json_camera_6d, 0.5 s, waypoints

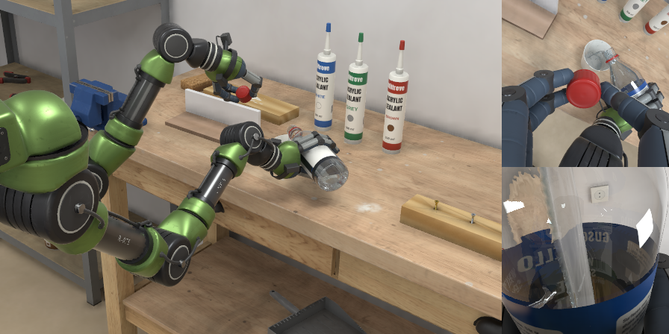R 188 -33 1781, 94 -15 31, 3 -87 -50, 16, tips 0 -21 142, 12 12 142, -12 12 142. L -16 -168 1742, 36 41 84, 92 -4 -38, 23, tips 0 21 144, 12 -20 146, -12 -20 146. Camera 1772, 1 -89 -46
{"right": {"position": [0.188, -0.033, 1.781], "rotation": [-0.344, -0.479, 0.808, 0.027, -0.865, -0.501], "gripper": 0.016, "thumb": [0.000, -0.021, 0.142], "index": [0.012, 0.012, 0.142], "middle": [-0.012, 0.012, 0.142]}, "left": {"position": [-0.016, -0.168, 1.742], "rotation": [0.120, -0.909, 0.399, 0.925, -0.044, -0.378], "gripper": 0.023, "thumb": [0.000, 0.021, 0.144], "index": [0.012, -0.020, 0.146], "middle": [-0.012, -0.020, 0.146]}}

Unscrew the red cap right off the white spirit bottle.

{"right": {"position": [0.188, -0.033, 1.780], "rotation": [-0.343, -0.476, 0.810, 0.032, -0.867, -0.497], "gripper": 0.002, "thumb": [0.000, 0.001, 0.134], "index": [0.012, 0.001, 0.139], "middle": [-0.012, 0.001, 0.139]}, "left": {"position": [-0.016, -0.168, 1.742], "rotation": [0.128, -0.904, 0.408, 0.922, -0.043, -0.384], "gripper": 0.010, "thumb": [0.000, -0.014, 0.126], "index": [0.012, 0.014, 0.128], "middle": [-0.012, 0.013, 0.129]}}
